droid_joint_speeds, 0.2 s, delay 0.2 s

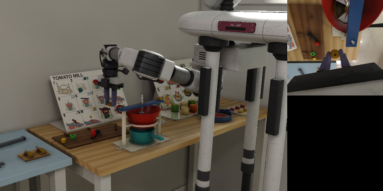R joints -97 109 82 118 70 88 -123, 580 238 203, 0 0 -100, -98 -20 0, 27. Torso joints 686. Base. Camera -654 1184 622, 71 -66 -24, -68 -74 1

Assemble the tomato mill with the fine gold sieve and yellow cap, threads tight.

[-0.19, -0.08, -0.21, 0.31, -0.02, 0.06, -1.03, 1.00, 0.001, 0.000, 0.000, 0.00]
